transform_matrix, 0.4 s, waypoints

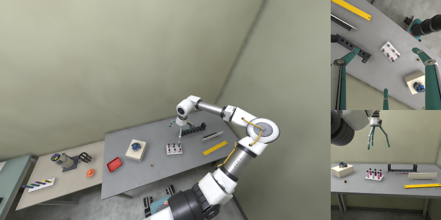R 436 -297 292, 0 1 -100, 0 100 1, 175, tips 0 -96 200, 83 48 200, -83 48 200. Base. Camera 66 -40 1061, 62 -23 -75, -36 -93 0
matrix: -1.000 0.002 -0.001 0.436 0.002 1.000 0.007 -0.297 0.001 0.007 -1.000 0.292; gripper: 0.175; thumb: 0.000 -0.096 0.200; index: 0.083 0.048 0.200; middle: -0.083 0.048 0.200
base: 0.000 0.000 0.000

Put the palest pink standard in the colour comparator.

matrix: -1.000 0.001 0.000 0.436 0.001 1.000 0.001 -0.293 0.000 0.001 -1.000 0.294
base: 0.000 0.002 0.000
